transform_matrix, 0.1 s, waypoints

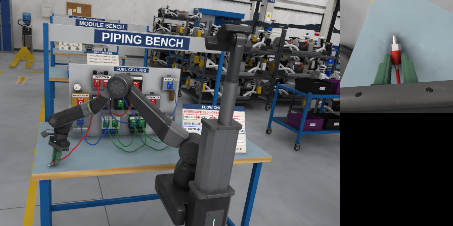R 382 592 19, -11 19 -98, 85 53 0, 15. Base. Camera -1059 576 753, 89 -35 -30, -34 -94 11
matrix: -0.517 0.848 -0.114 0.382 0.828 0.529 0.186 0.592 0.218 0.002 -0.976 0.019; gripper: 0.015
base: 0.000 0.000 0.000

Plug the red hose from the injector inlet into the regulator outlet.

matrix: -0.317 0.946 -0.069 0.392 0.923 0.325 0.207 0.589 0.218 0.002 -0.976 0.071; gripper: 0.000
